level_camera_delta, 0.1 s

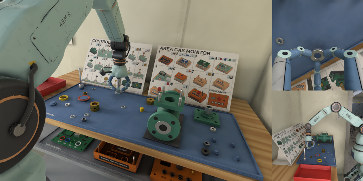R -71 342 736, -1 100 -1, -6 0 100, 32, tips 0 -25 132, 21 12 133, -20 11 133. Base. Camera 1238, 3 41 91, 100 -6 0

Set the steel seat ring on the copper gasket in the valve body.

R508466492500496500485t500505497i492495495m509495495 B500500500
